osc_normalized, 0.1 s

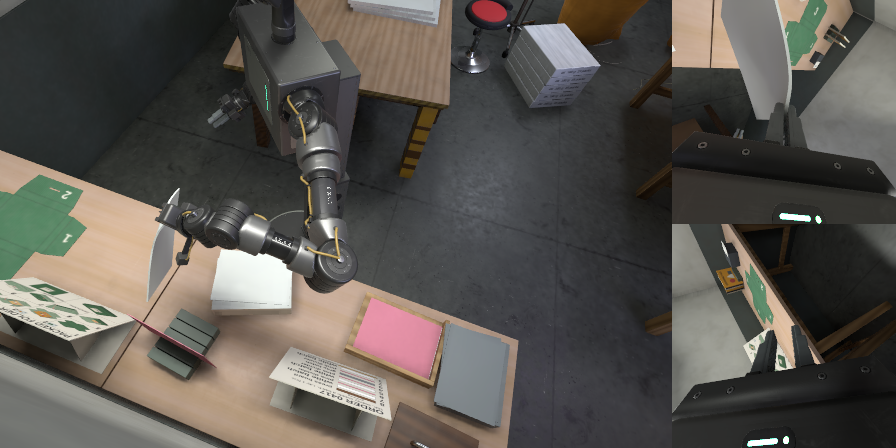R 257 -299 207, 87 0 -50, -50 0 -87, 22. L 489 306 507, 44 -67 -60, 60 -27 75, 4. Base. Camera 378 935 1386, -28 -44 -85, -91 41 8

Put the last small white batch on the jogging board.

[0.000, 0.000, 0.000, 0.000, 0.000, 0.000, 0.60, 0.000, 0.000, 0.000, 0.000, 0.000, 0.000, 1.00, 0.000, 0.000, 0.017]
